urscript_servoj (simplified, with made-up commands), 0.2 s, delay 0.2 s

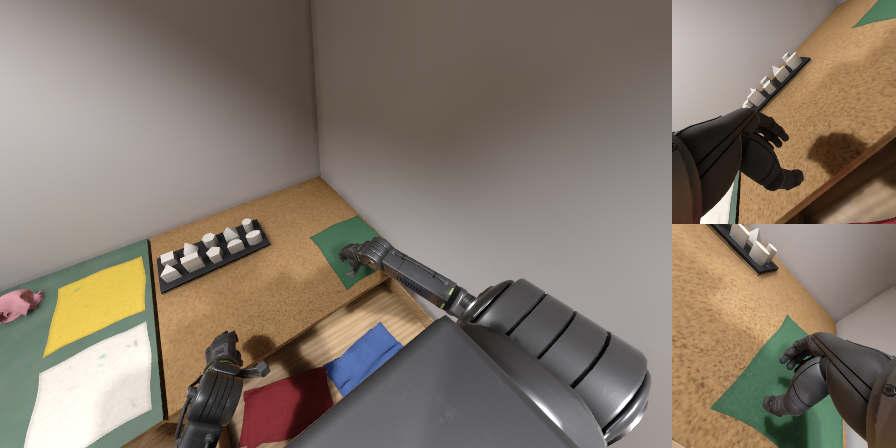R joints -7 38 -10 104 23 -53 20, 456 -319 835, 2 0 -100, 100 1 2, 48, tips 13 9 104, 18 70 105, 3 70 105, -11 70 103, -23 72 92. L joints -5 22 -41 119 -19 -68 47, 392 79 855, 14 -1 -99, -99 6 -14, 42, tips 13 -12 104, 17 -67 105, 3 -67 105, -11 -67 102, -23 -69 92. Torso joints 825. Base. Camera 119 -46 1496, 58 -38 -72, -55 -84 0
right: servoj([-0.1135, 0.6706, -0.1734, 1.8188, 0.4072, -0.9179, 0.3571])
right: rq_move(104)
right: set_thumb([0.013, 0.009, 0.104])
right: set_index([0.018, 0.070, 0.105])
right: set_middle([0.003, 0.070, 0.105])
right: set_ring([-0.011, 0.070, 0.103])
right: set_little([-0.023, 0.072, 0.092])
left: servoj([-0.0862, 0.3849, -0.7213, 2.0766, -0.3267, -1.1782, 0.8230])
left: rq_move(122)
left: set_thumb([0.013, -0.012, 0.104])
left: set_index([0.017, -0.067, 0.105])
left: set_middle([0.003, -0.067, 0.105])
left: set_ring([-0.011, -0.067, 0.102])
left: set_little([-0.023, -0.069, 0.092])
set_torso([0.825])
set_base([0.000, 0.000, 0.0000])

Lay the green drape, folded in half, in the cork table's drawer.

right: servoj([0.2148, 0.5844, -0.2908, 1.5049, 0.4610, -0.9336, 0.2462])
right: rq_move(105)
left: servoj([0.0499, 0.4773, -0.5830, 1.9749, -0.0606, -1.1632, 0.7509])
left: set_thumb([0.013, -0.013, 0.104])
left: set_index([0.017, -0.066, 0.105])
left: set_middle([0.003, -0.066, 0.105])
left: set_little([-0.023, -0.068, 0.092])
set_base([0.000, 0.000, -0.0001])
